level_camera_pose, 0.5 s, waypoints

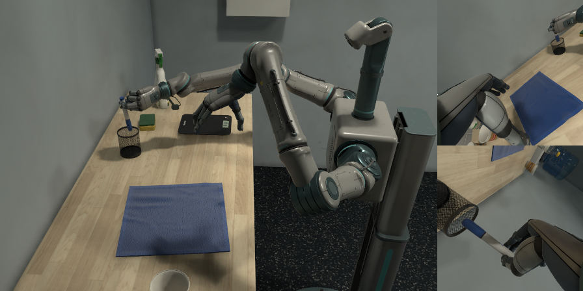R -339 662 1342, -96 15 24, -24 4 -97, 11, tips 15 33 122, 23 59 122, 7 59 123, -8 29 65, -17 31 57. L -1 538 955, 0 100 0, 100 0 1, 93, tips 15 10 122, 21 -103 119, 4 -105 123, -13 -106 119, -28 -102 98. Camera 874, 0 53 85, 100 0 0
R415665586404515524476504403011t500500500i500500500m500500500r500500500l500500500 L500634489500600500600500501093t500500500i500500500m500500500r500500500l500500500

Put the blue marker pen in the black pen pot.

R415684586404515524476504403000t503523490i498491497m499488494r500499500l500500501 L500635489
